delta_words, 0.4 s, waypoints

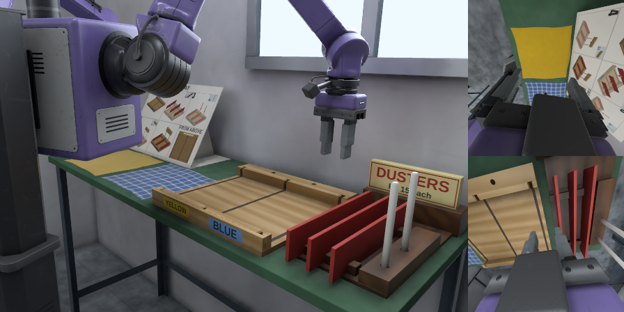R 222 188 792, 0 100 0, 70 1 -72, 36. L -432 99 1336, 1 100 0, 85 -1 52, 94. Base. Camera 349, 0 25 97, 100 -2 0

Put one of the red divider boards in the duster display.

R right 16 down 39 near 42 tipaway 0 L left 53 away 37 ccw 12 B500500500
